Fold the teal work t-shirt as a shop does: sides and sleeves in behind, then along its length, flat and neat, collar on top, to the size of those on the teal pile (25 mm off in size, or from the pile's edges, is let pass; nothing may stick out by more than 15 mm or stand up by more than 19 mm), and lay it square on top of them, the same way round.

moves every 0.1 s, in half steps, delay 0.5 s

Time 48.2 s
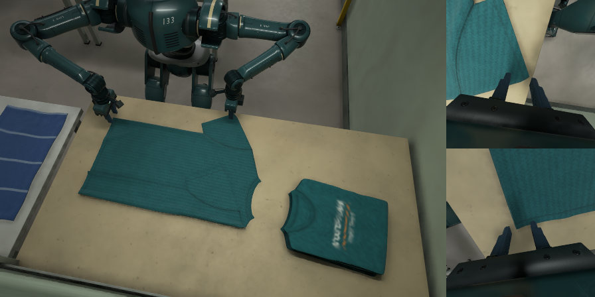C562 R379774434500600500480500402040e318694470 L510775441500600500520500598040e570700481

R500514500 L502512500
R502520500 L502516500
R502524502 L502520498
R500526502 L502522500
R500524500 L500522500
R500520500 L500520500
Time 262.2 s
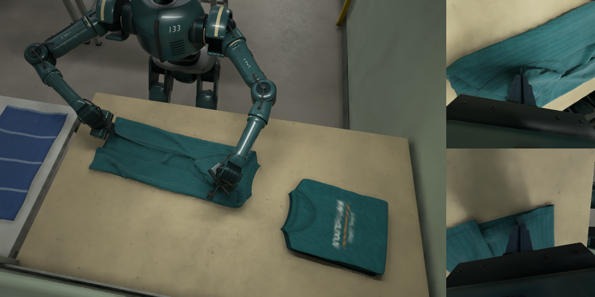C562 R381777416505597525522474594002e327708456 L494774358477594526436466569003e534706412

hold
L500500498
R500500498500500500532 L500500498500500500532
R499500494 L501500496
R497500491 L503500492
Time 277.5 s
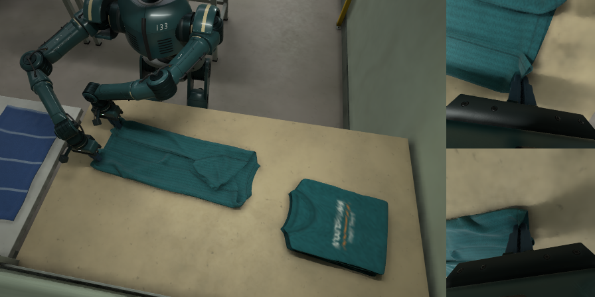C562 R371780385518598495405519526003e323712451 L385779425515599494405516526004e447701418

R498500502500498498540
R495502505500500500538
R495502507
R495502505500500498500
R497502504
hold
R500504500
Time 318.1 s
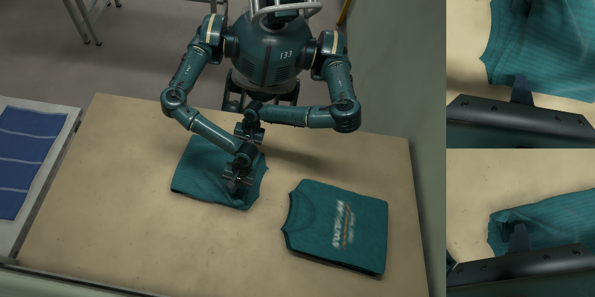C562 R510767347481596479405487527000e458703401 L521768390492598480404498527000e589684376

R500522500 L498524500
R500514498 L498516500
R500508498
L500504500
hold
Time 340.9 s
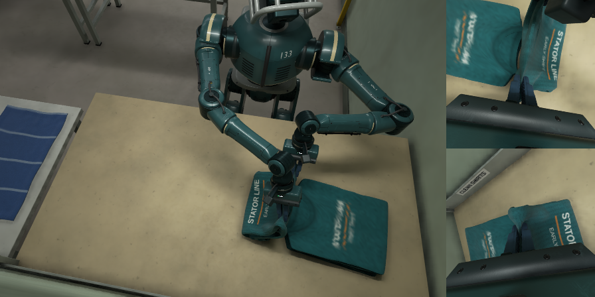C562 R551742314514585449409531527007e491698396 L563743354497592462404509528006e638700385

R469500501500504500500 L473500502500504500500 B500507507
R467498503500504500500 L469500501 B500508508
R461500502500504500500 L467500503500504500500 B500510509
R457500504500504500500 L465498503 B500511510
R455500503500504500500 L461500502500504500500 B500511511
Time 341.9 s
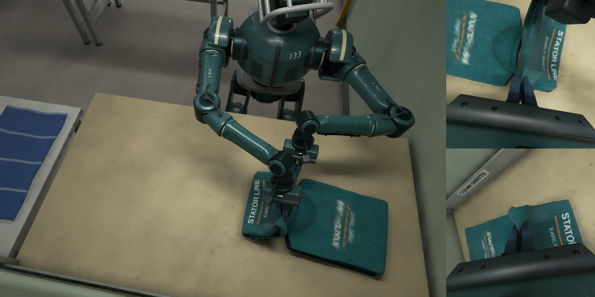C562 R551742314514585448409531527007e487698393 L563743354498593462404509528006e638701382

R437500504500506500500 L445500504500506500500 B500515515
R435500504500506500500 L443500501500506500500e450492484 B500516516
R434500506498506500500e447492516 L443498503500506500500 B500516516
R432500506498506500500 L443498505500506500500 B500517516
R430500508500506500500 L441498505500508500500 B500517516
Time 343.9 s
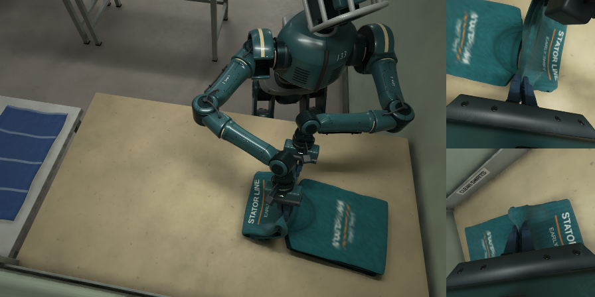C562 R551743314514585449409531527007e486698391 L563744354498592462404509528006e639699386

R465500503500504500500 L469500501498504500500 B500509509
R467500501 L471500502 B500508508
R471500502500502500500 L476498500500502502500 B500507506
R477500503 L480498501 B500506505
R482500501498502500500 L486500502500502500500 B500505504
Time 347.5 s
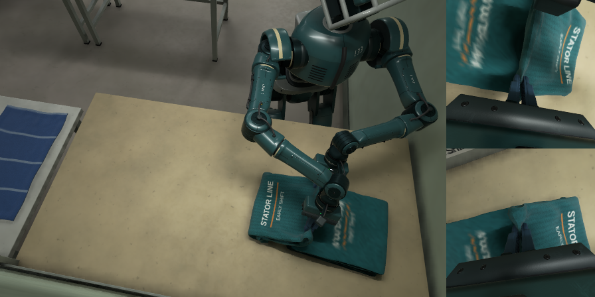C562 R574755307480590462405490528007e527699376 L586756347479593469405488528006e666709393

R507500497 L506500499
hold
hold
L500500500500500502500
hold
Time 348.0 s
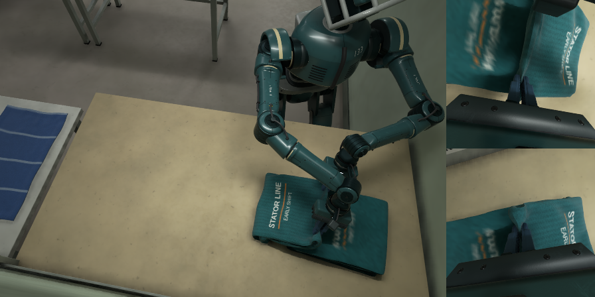C562 R581756305476590462405487528007e536700375 L593757345478592469405487528006e672710395

hold
hold
hold
Le501474496
Le501448494
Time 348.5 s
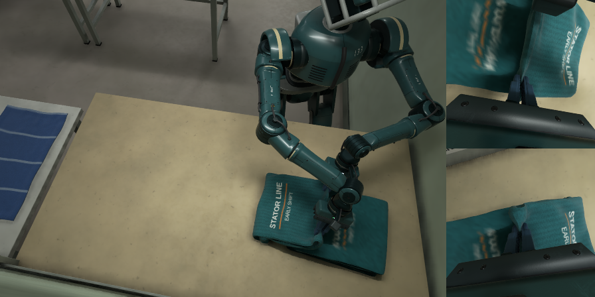C562 R582756305476590463405486528007e538700375 L594757345478592469405486528006e673710395

Re500502500 Le501434496
Re500500500 Le496430497
L502500500e488430498
Le486432502
Le481430505
Le475434506
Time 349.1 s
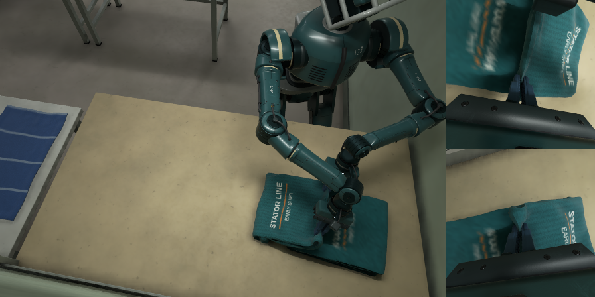C562 R582756305476590463405486528007e538700375 L594757345477592469405486528006e674705394

L502498500e477446507
Le485470504
hold
hold
hold
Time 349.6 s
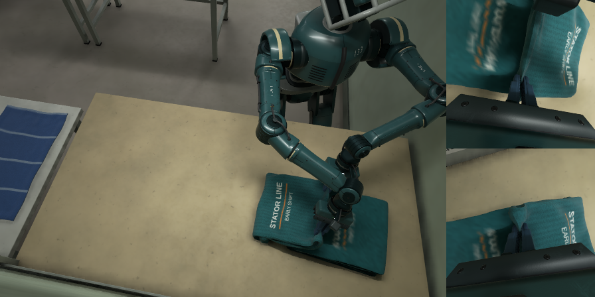C562 R582756305476590463405486528007e538700375 L594757345477592469405486528006e671686395

R509500497 L510500498501500496500
R519502495 L519500495499500494500
R523502493498500500500 L523500493
R523502493496500497500 L523502493499500496500
R521500493 L523502493499500494500
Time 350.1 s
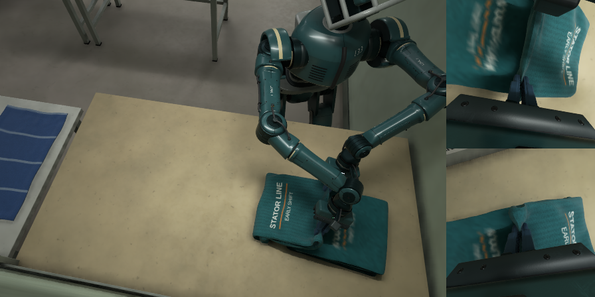C562 R582756305476590463405487528007e538700375 L594757345477592469405486528006e667678396

R521500493 L523500493499500494500
R521502493498500498500 L523500493499498494500
R521502493 L521500495497498493500
R513500496498500500500 L513500496
R504500499
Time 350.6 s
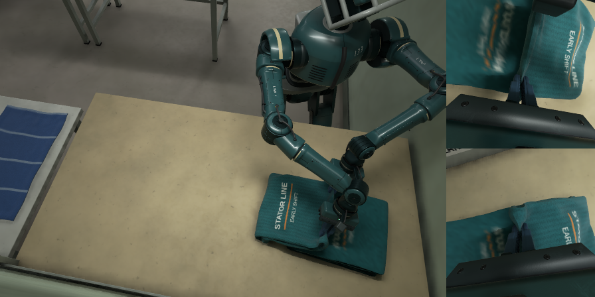C562 R587756304478590462405488528007e542701374 L599757343481593468405490528006e669678396

hold
hold
hold
hold
R509500497498500500500 L510500500500500498500
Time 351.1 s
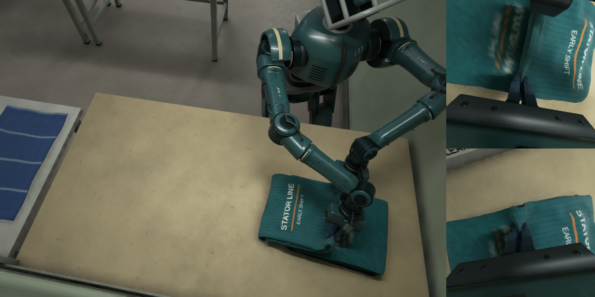C562 R592756302478589461405489528007e548701375 L603758342485593467404495528006e670677397

R519500495498500498500 L519500495498500498500
R523502493498500498500 L523500493497500495500
R523502493496498497500 L523500493
R521500493496498497500 L521500495499500496500
R523500493499500496500 L523500495499500496500
R521500493498500498500 L521500495497500495500
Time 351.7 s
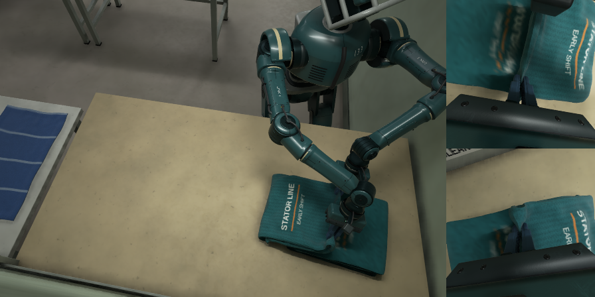C562 R593756302479589460405490528007e548701375 L605758342486593467404496528006e671677397

R519500493496500497500 L519500495497500495500
R511500496 L513500496
hold
hold
hold
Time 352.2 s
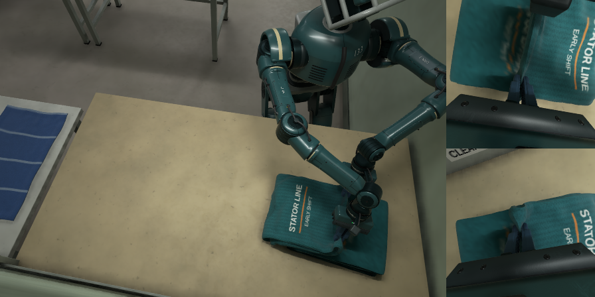C562 R599757300482589459404494528007e554702375 L611758340489593465404500528006e674676398

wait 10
R500500500 L500500500e494492501
Le479470505
Le466454509
Le460452510
Le458454512
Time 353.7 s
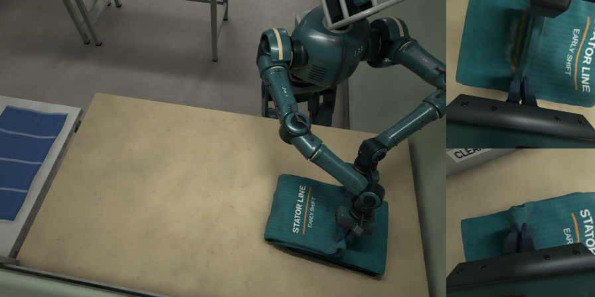C562 R601757300483589458404495528007e557702376 L613758339491593464404501528006e675676398

Le453458513
Le462470510
L502498500
hold
hold
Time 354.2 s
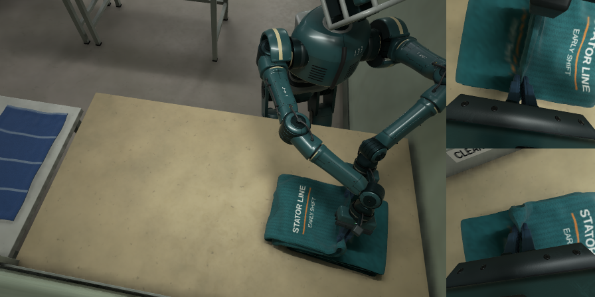C562 R601757300483589458404495528007e557702376 L613758339491593464404501528006e668668399

hold
hold
L500500500
hold
hold
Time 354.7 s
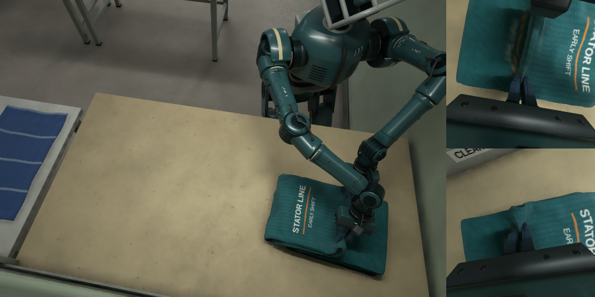C562 R601757300483589458404495528007e557702376 L613758339491593464404501528006e661662401

hold
R507500497498500498500 L507500497494500501500
R513500496499500496500 L515500496489500504500e511492506
R517500496501500494500 L517498496487500506500e517490507
R517500495501500494500 L517498496487500506500e513490508
R515500494499500494500 L517498496487500504500e507488507
R513502494499500494500 L515498496487500504500e505490507
R509500495
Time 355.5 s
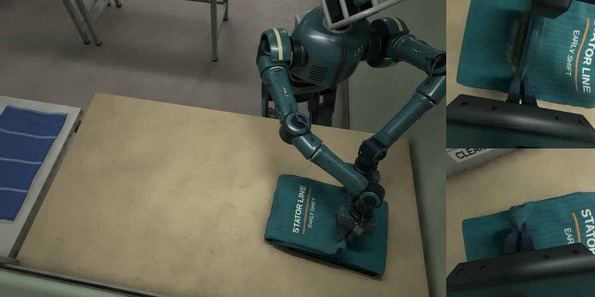C562 R602757299484589457404496528007e557702376 L614758339490591461404501528006e661662402

hold
hold
hold
hold
hold
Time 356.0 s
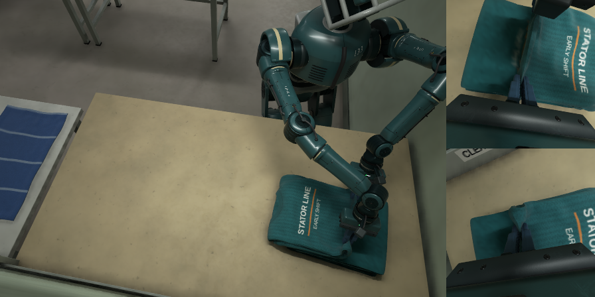C562 R605757298489590458404501529007e561703377 L618758338485586451404500528006e665659403

hold
R496500499 L498500500 B500500501
R486500498 L490500500500502500500 B500501504
R474500498498502500500 L478498499 B500503507
R464500499500506500500 L470498497500504500500 B501505511
R458500498500506500500 L466500497500506500500 B501506514
R454500497500506500500 L464500495500506500500 B501506515
R450500498500506500500 L460500496498506500500 B500506515
R454500497500506500500 L462498496498504500500 B500505514
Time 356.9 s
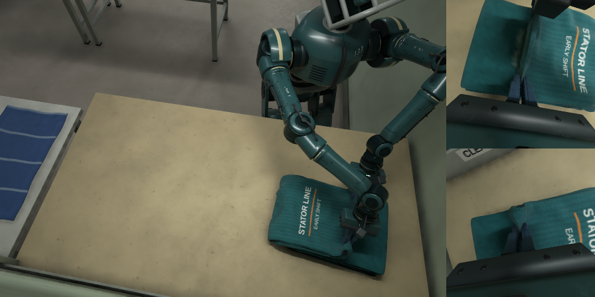C562 R605757298489590458404501528007e560703376 L618758338485586451404500528006e665659404

R462500498 L468500497500504500500 B500504512
R472500498500504500500 L478500497500504500500 B501503509
R482500497 L488500498 B501502505
hold
hold
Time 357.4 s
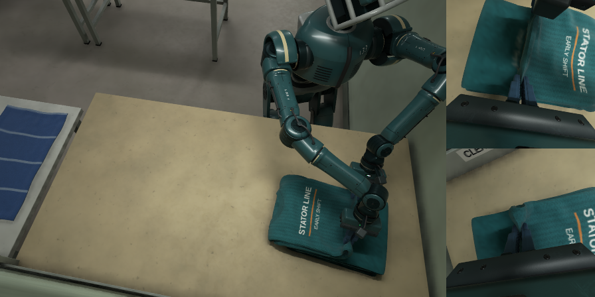C562 R606757298489590458404501528007e556702372 L618758338486586451404500528006e667662405

hold
hold
R500500500 L500500500
hold
hold
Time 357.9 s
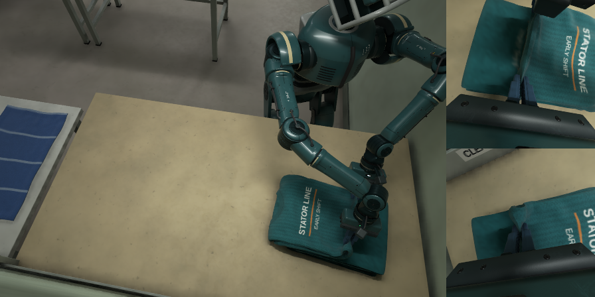C562 R606757298489590458404501528007e555702371 L618758338486586451404500528006e668663406

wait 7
R500500500 L500500500
hold
hold
hold
hold
hold
R494500499 L496500499 B500501501
R484500498 L486500498500502500500 B500503503
R474500498500502500500 L478500499 B501506505
R466500497500504500500 L470498497500502500500 B502509507
R458500498 L462500496500504500500 B502511508
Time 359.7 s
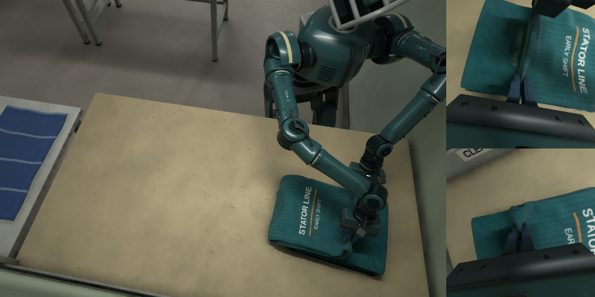C562 R606756298489590458404501528007e555702371 L618758338486586451404500528006e667664406

R450500496500504500500 L456500495500504500500 B501512510
R444500497500504500500 L452498495498504500500 B501514511
R444500497500504500500 L450500496500504500500 B502515512
R444500496500506502500 L448500496500504500500 B502515512
R444500496 L450500494500504500500 B502514511
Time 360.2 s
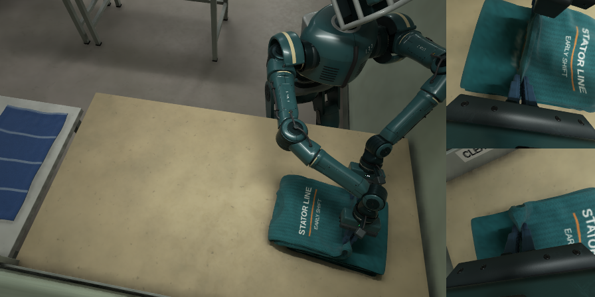C562 R605756298489590458404502528007e554702370 L617758337486586451404500528006e668665406

R446500498498504500500 L452500497500504500500 B502513510
R452500497498504500500 L458498496498504500500 B502512510
R460502498500504500500 L466498495 B502510509
R468500499 L472500498500502502500 B501508506
R478500499 L480500499 B500505504
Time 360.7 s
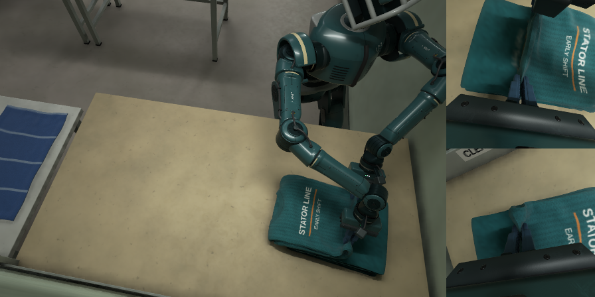C562 R606756298489590458404501528007e553702369 L618758338486586451404500528006e671669407

R490500498 L490498498 B500503502
hold
hold
hold
hold
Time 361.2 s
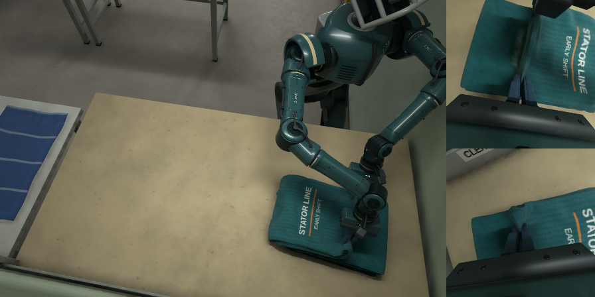C562 R605756298489590457404501528007e553701369 L618758338485586451404499528006e673673409

hold
R504500499 L504500499
R507500497 L506500499e510506498
R511500496 L510500498500500498500e517510496
R515502496 L515500496501500496500e517510496
R519502495498500502500 L519500495e516506498
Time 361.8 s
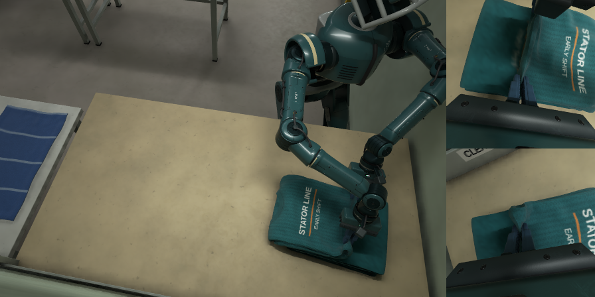C562 R606756298489590457404502528007e553701369 L618758338485586451404500528006e673673409

R521502493 L523500495499500496500e518506499
R523500493 L523500495499500496500e516506498
R521500493 L521500495499500496500e518508499
R521502493 L521500495501500496500e518510499
R521502493498500502500 L521500495501500496500e516508498
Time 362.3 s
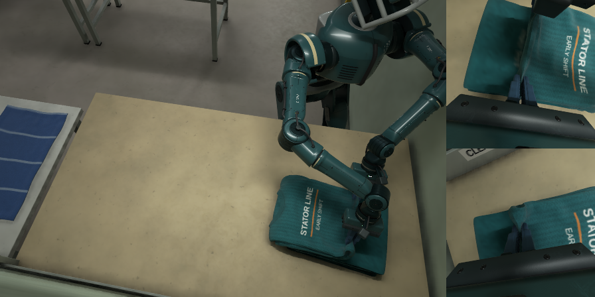C562 R608757297489590458404502528007e556702369 L620758337486586451404501528006e676675408

R519502493 L521500493499500496500e516508498
R517502495 L519500495499500496500e514510498
R513502496 L514500498
R509500495 L508500499
L504500499
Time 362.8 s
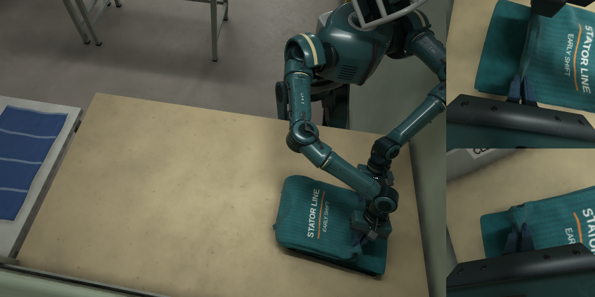C562 R614757296488590457404501528007e562702368 L625758336489586451404504528006e681677408

hold
hold
hold
hold
hold
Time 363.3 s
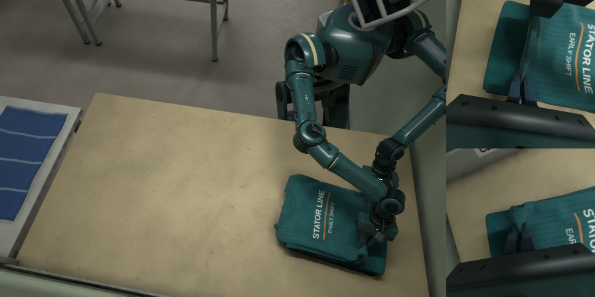C562 R618757295488589456404500528007e568702368 L630758335491586450404506528006e685679408

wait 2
Le492492501
Le477474505
Le462460508
Le456458511
Le456464511
Le456470511
Le458474512
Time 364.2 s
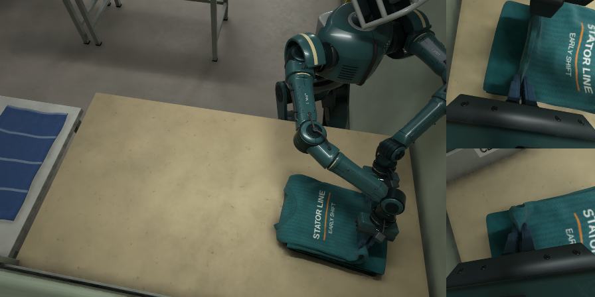C562 R618757294488589456404500528007e568702368 L630758334491586450404506528006e684679408

L502498500
hold
hold
hold
hold
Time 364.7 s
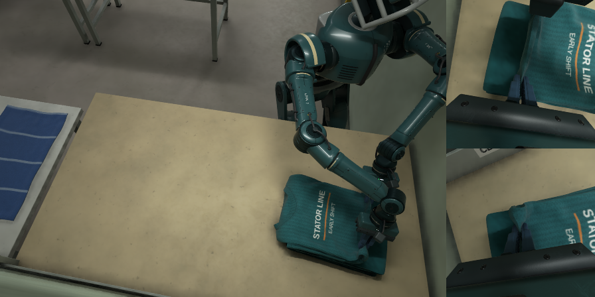C562 R618757294488589456404500528007e568702368 L630758334491586450404506528006e673669411

R511502496498500502500 L510500498499500494500
R521502493 L521500495498500490500
R526502492498500502500 L528500492496500489500
R523502493 L525502494496498489500e502500500
R515502496 L515502496e502504498
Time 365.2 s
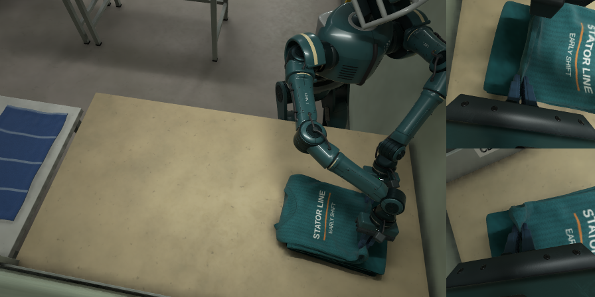C562 R618757294488589456404501528007e568702368 L630758334491586450404506528006e671667412

R505502497498500500500
R500500498 L502498500500500498500
hold
hold
hold
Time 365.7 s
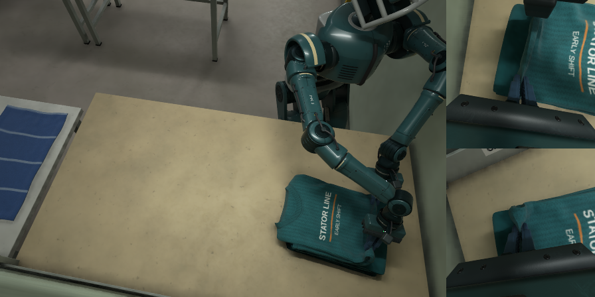C562 R623757293487589455404500528007e574703368 L635759333498586448405515528006e670667412

R509502495 L510502498499500496500
R519504493498500502500 L521504495497500493500e509504497
R525506494 L525504494497500493500e515506496
R523506493496500501500 L523502493499500494500e512504498
R515504494 L513502496e504502499
hold
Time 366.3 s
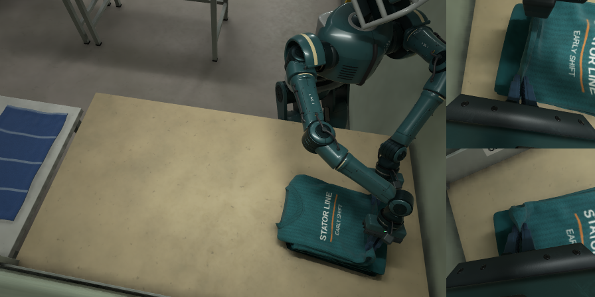C562 R624758293487588455404500528007e575703368 L636759333499586448405515528006e671668412

L502500500
hold
hold
R502500498 L502500500e506502499
R505500497 L506500499e512506498
